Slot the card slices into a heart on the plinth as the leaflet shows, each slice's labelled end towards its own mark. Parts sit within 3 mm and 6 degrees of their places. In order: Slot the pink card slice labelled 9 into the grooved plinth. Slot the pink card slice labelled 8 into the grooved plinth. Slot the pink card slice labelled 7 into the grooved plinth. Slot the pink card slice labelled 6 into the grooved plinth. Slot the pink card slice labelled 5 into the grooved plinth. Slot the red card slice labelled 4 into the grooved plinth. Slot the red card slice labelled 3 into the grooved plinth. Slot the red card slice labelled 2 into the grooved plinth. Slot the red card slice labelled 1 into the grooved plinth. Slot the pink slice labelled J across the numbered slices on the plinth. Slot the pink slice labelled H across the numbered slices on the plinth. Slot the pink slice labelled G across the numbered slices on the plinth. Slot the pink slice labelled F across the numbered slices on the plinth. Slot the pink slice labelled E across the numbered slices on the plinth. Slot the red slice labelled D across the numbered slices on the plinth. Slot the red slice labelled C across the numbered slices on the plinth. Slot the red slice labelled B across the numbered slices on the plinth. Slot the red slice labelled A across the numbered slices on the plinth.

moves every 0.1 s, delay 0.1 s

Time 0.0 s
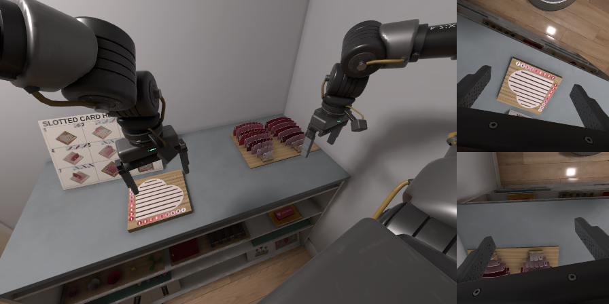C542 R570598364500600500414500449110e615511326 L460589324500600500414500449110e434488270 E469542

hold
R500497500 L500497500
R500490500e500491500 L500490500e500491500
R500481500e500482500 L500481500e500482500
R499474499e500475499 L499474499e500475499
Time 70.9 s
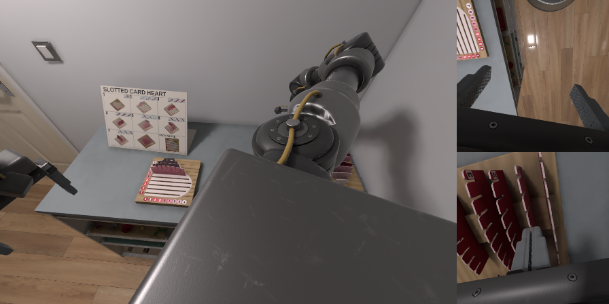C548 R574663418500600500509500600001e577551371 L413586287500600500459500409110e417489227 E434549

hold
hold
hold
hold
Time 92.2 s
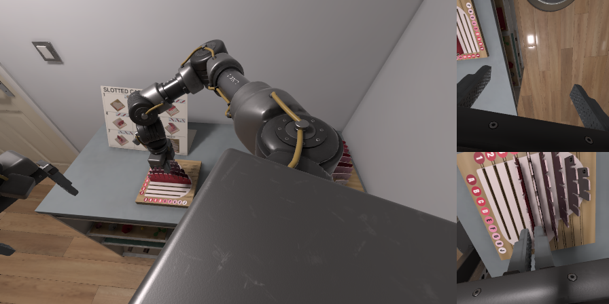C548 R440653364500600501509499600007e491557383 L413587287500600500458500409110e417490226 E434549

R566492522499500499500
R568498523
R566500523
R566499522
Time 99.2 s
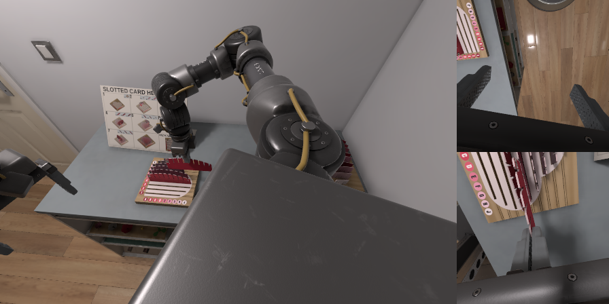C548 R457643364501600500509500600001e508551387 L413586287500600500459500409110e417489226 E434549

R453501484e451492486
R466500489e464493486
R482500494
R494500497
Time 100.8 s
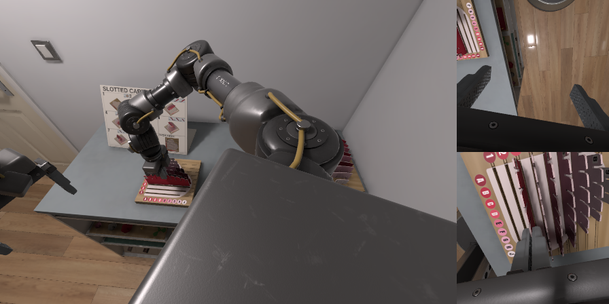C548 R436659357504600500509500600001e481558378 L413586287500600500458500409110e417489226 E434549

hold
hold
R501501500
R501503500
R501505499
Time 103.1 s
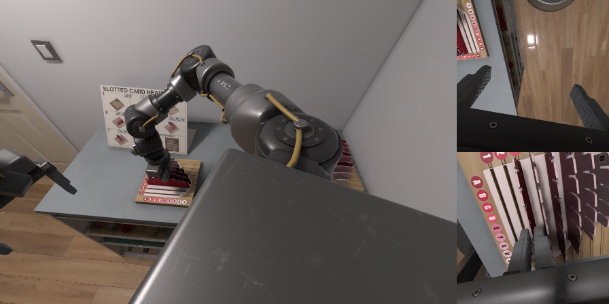C548 R436661357500600500509500600007e483561379 L413586287500600500459500409110e417489226 E434549

R523459510501500500517
R542466519
R557480525
R567493529
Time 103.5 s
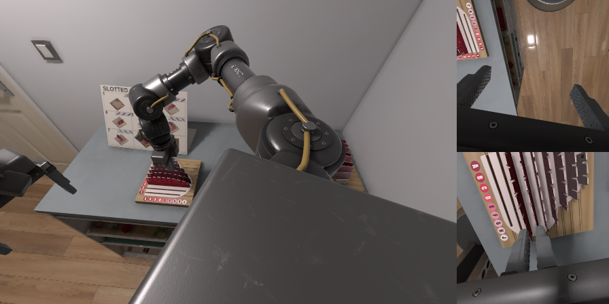C548 R447647362500600501509499600018e493551384 L413586287500600500459500409110e417489226 E434549

R568498529
R567500529
R566500528
R565500528
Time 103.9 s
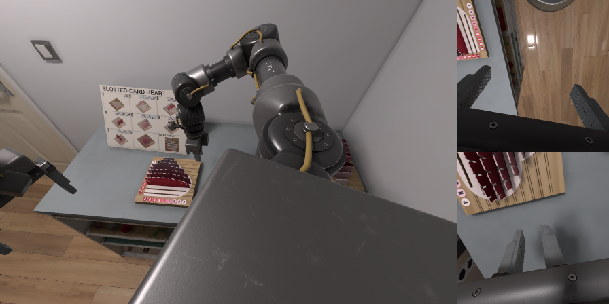C549 R473646374500600500509500600024e522551388 L413586287500600500458500409110e417489226 E434549

R566500528
R567499529
R567500529
R567500529
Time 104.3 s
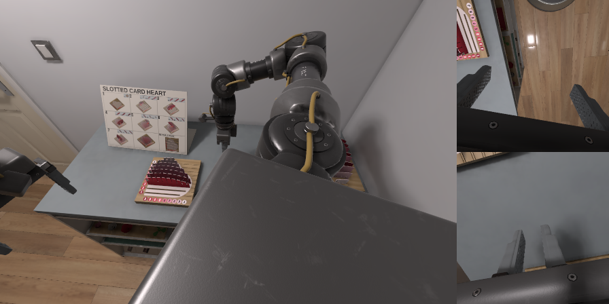C548 R499646385500600500509500600024e551553383 L413586287500600500458500409110e417489226 E434549

R566500528500500499500
R567500528e546495474
R566500528
R567499529
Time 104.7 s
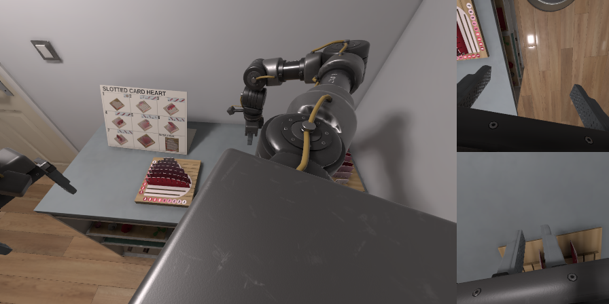C548 R525647396500600500509500600024e573554373 L413586287500600500459500409110e417489226 E434549

R564499529500500500500
R563500528
R559500526e514498489
R548499521
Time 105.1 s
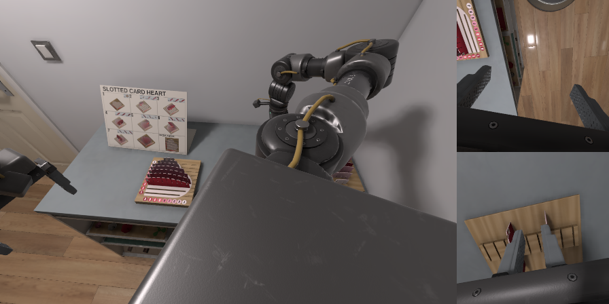C548 R551647408500600500509500600024e583551365 L413586287500600500458500409110e417489226 E434549

R534499515
R518500508
R506500503
hold
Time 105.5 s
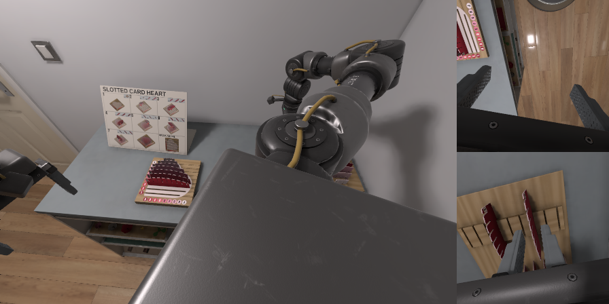C548 R563647413500600500509500600024e586551363 L413586287500600500458500409110e417489226 E434549

hold
hold
R507503498
R514507496
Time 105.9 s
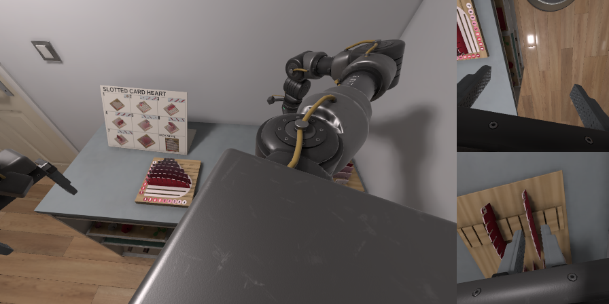C548 R563647413500600500509500600024e586551363 L413586287500600500459500409110e417489226 E434549

R522516494
R524524493
R519532495e501513498
R510535497e496516504
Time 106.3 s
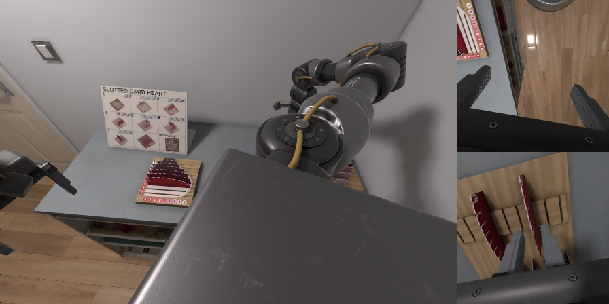C548 R571654411501600500509500600024e588552362 L413586287500600500459500409110e417489226 E434549

R503530500e493514506
R500522500e493509506
R500511500e497506502
hold
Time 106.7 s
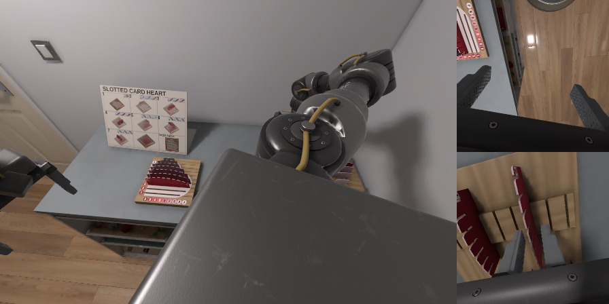C549 R573665410500600500509500600024e585557363 L413586287500600500458500409110e417489226 E434549

hold
R500499499500500500476
hold
hold
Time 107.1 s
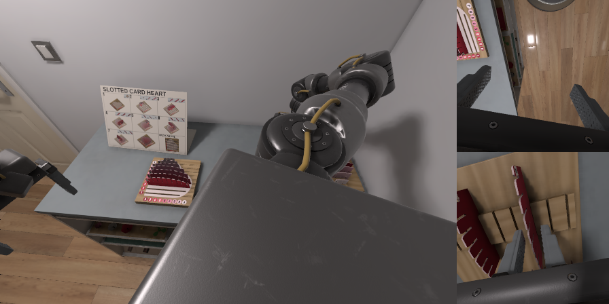C548 R573666411500600500509500600018e585558364 L413586287500600500459500409110e417489226 E434549

hold
hold
hold
R500497500
R500495500
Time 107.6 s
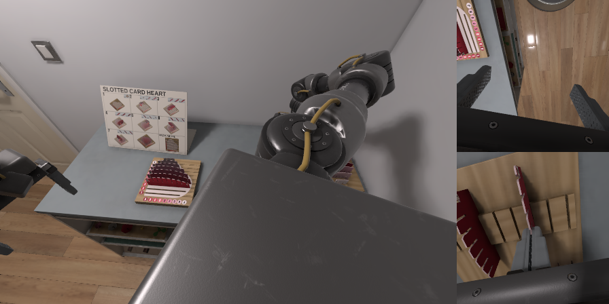C548 R573666411500600500509500600001e585558364 L413586287500600500459500409110e417489226 E434549

R500491500
R500488500
R500481500
R500473499
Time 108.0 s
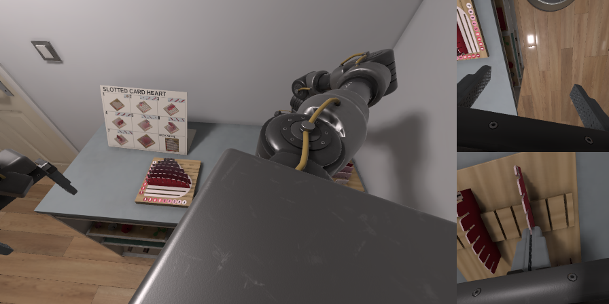C548 R573663411500600500509500600001e586556363 L413586287500600500459500409110e417489226 E434549

R495461497
R487454494e512485489
R467462486e508489493
R447479478e498490502
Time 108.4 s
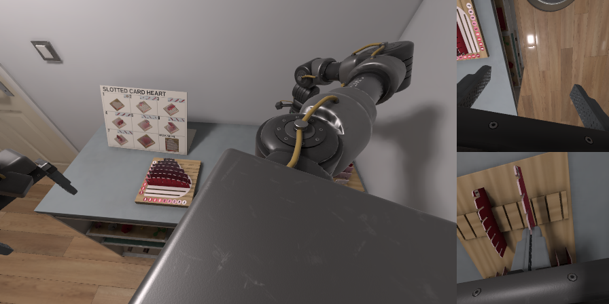C549 R571649410500600500509500600001e590550359 L413586287500600500459500409110e417489226 E434549

R434493472e490492511
R431499471e482500517
R431500472e477505521
R432501472e472508525
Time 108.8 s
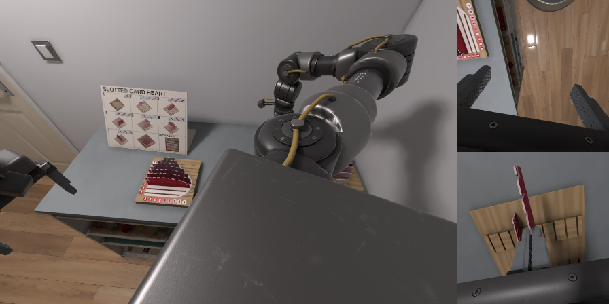C548 R548643400501600501509499600001e587548362 L413586287500600500459500409110e417489226 E434549

R432500471
R433500471
R433500471
R432500472
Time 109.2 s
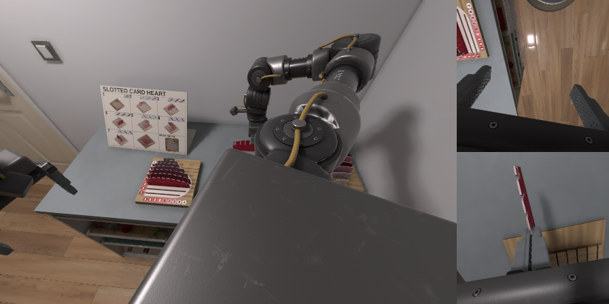C548 R521644389501600500509500600001e574551373 L413586287500600500458500409110e417489226 E434549

R432500471
R432500471
R432500471e429506521
R432500472e425502516
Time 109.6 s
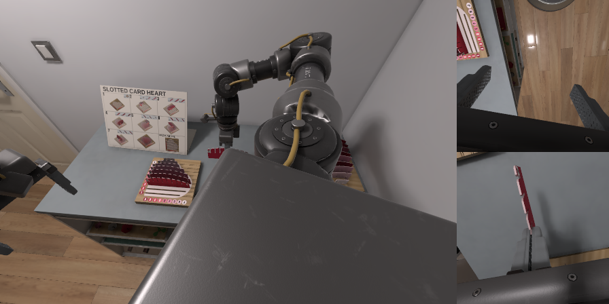C548 R495644378501600500509500600001e551554384 L413586287500600500458500409110e417489226 E434549

R432499472e421499510
R432500471e420494504
R432500471e419488497
R433499472e422486490
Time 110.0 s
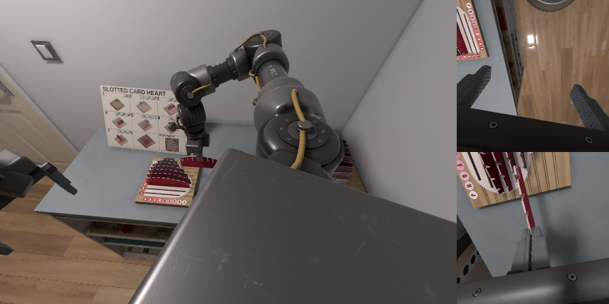C548 R469644367501600500509500600001e520553388 L413586287500600500459500409110e417489226 E434549

R436499473
R440500474
R451500479
R465500485
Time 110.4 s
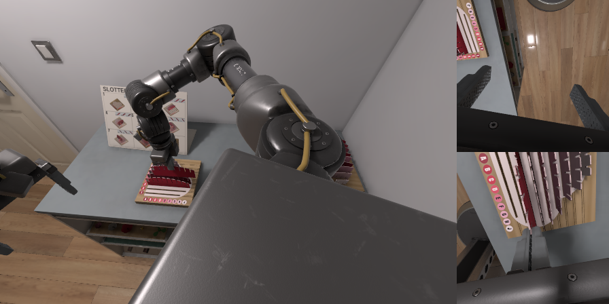C548 R443644356501600500509500600001e491551383 L413586287500600500459500409110e417489226 E434549

R482500492
R494500497
hold
hold
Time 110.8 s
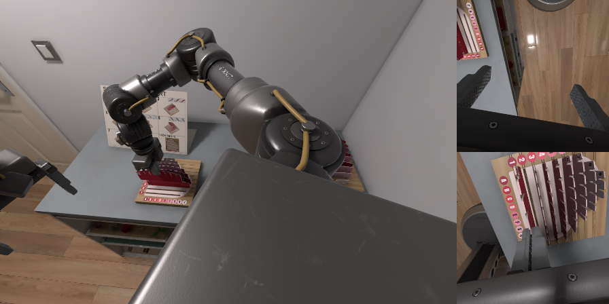C548 R434644352501600500509500600001e482551379 L413586287500600500458500409110e417489226 E434549

hold
R500508500
R500518500500500498500
R501529500500500497500
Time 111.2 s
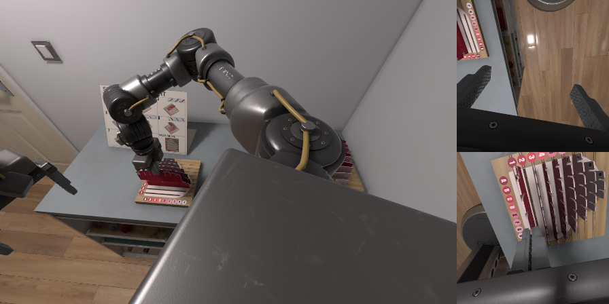C548 R434645352500600500509500600001e482552379 L413586287500600500458500409110e417489226 E434549

R500534500500501497500
R501531501
R500523500
R500512500
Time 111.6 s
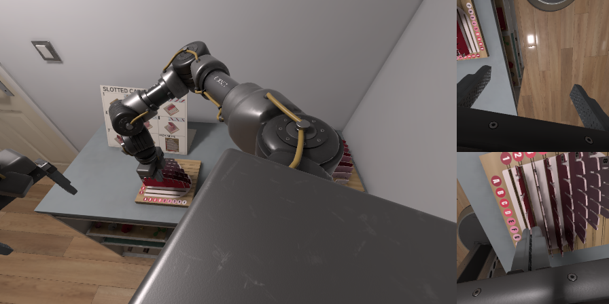C548 R434657352504600499509500600001e478559377 L413586287500600500459500409110e417489226 E434549

R500504499
hold
hold
hold
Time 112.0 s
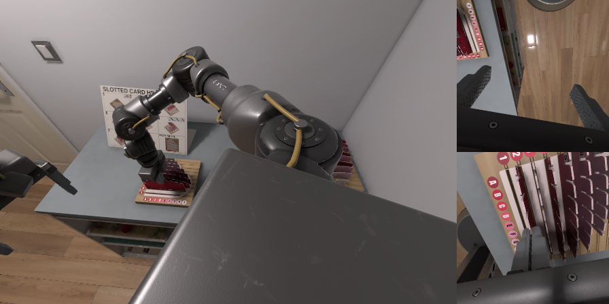C548 R434660352504600499509500600001e478561377 L413586287500600500459500409110e417489226 E434549

R500501500
R501503500
R501505499
R500505499
R499504500
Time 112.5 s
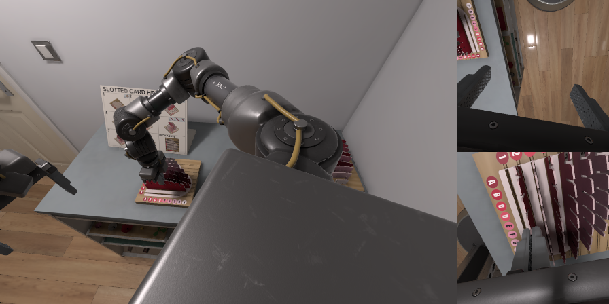C548 R434661352504600499509500600001e478562377 L413586287500600500459500409110e417489226 E434549

R498503500
R497502500
R498503500500500501500
R500505500500500502500
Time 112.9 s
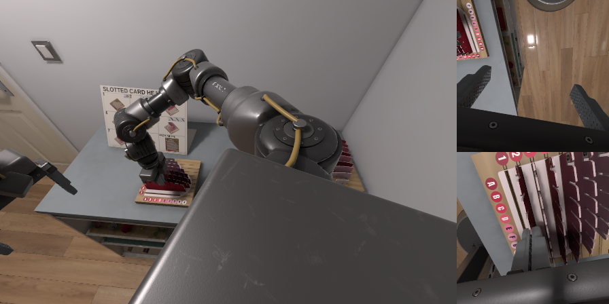C548 R433662352504600499510500600001e477563376 L413586287500600500459500409110e417489226 E434549

R501506499500500503500
R501506500500500502510
R501504500500500501507
hold
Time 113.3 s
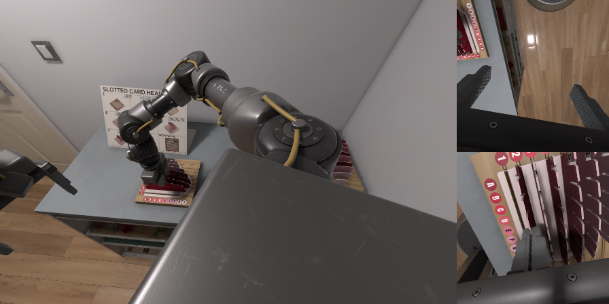C548 R434665352501600499509500600001e479564377 L413586287500600500458500409110e417489226 E434549

hold
R500500500
hold
hold
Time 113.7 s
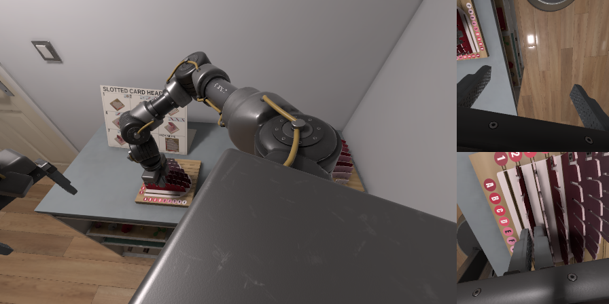C548 R434665352501600499510500600006e479564377 L413586287500600500459500409110e417489226 E434549

R500498500e499496500
R500489500501500501500e501490502
R502478500
R510466502
R521459506
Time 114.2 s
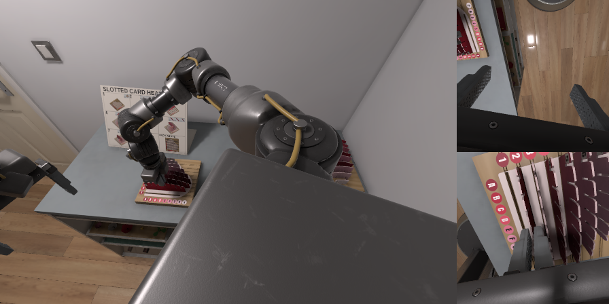C548 R434661352500600500510500600006e480561378 L413586287500600500459500409110e417489226 E434549

R540467512
R556480517500500499518
R566492520
R567498520
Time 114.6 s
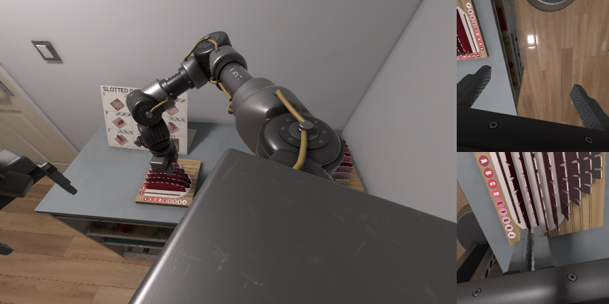C548 R448649357500600501510499600006e495554384 L413586287500600500459500409110e417489226 E434549

R568501520
R567500519
R568500519
R568500519
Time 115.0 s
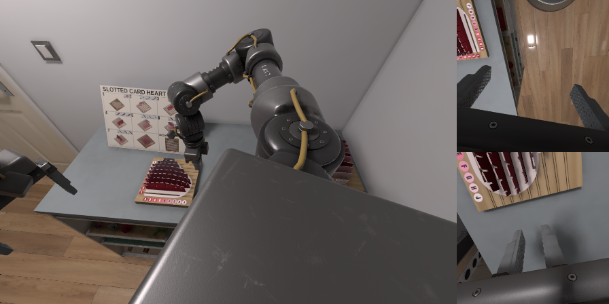C549 R474648364500600501509499600024e523554388 L413586287500600500459500409110e417489226 E434549

R568500520
R568500520499499500500
R567500520
R567500520e570503465
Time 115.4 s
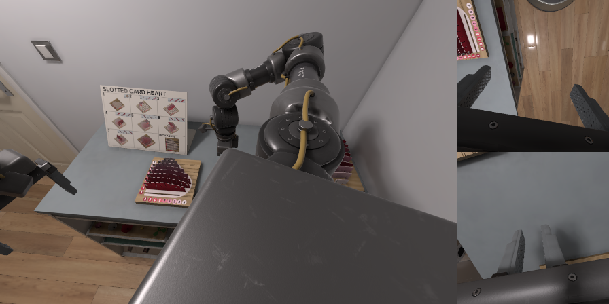C548 R500648372500600500509500600024e554554382 L413586287500600500458500409110e417489226 E434549

R566500519e564501463
R566500519e556496462
R567499520e547491463
R566499520e541493463
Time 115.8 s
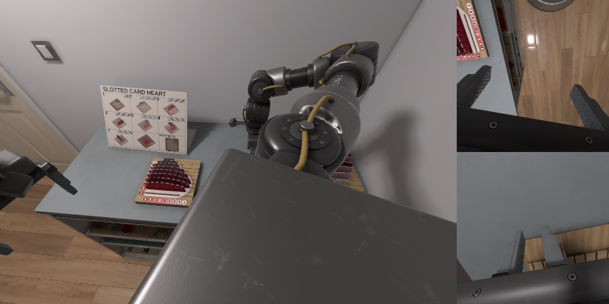C548 R527648380500600500509500600024e580554368 L413586287500600500459500409110e417489226 E434549

R563500519e534495466
R559500517e527495472
R546500514e518496480
R534499510
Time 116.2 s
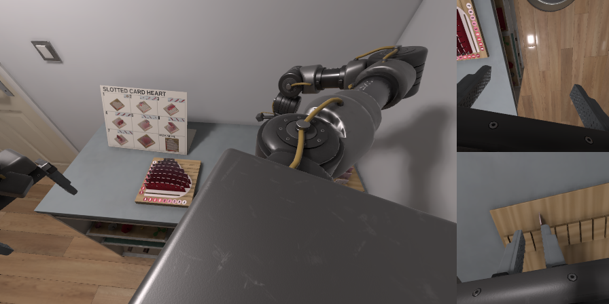C548 R552648388500600500509500600024e594551355 L413586287500600500458500409110e417489226 E434549

R518500505
hold
hold
hold
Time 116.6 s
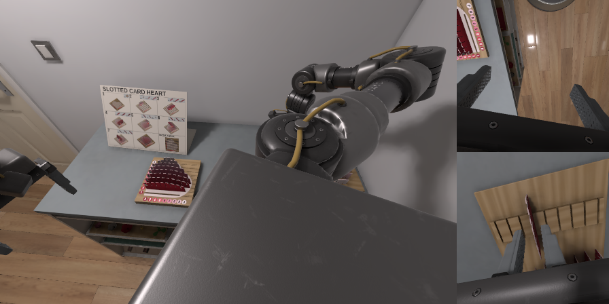C548 R561648391500600500509500600024e597550351 L413586287500600500459500409110e417489226 E434549

hold
hold
R507503498
R514507497
R522516494
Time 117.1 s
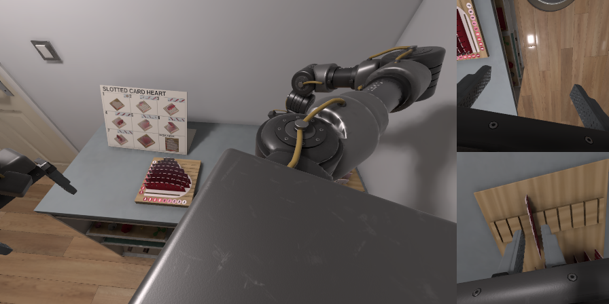C548 R561648390500600500508500600024e597550351 L413586287500600500459500409110e417489226 E434549

R525524494
R520532495e503515495
R510535498e499521500
R503531499
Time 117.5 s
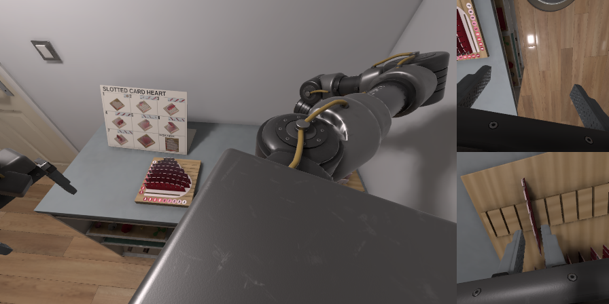C548 R570657389500600500509500600024e599553348 L413586287500600500458500409110e417489226 E434549

R501522500
R500511499
hold
hold
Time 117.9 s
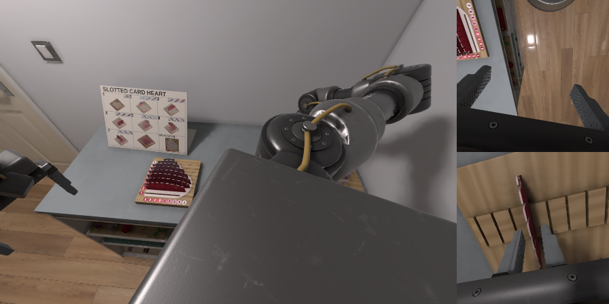C549 R571667388500600500508500600024e598559349 L413587287500600500458500409110e417490226 E434549

R500499500500500500476
R500500500
hold
hold
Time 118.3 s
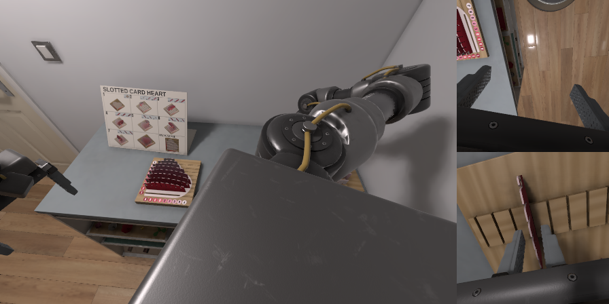C548 R571667388500600500508500600023e598559350 L413586287500600500459500409110e417490226 E434549

hold
hold
hold
hold
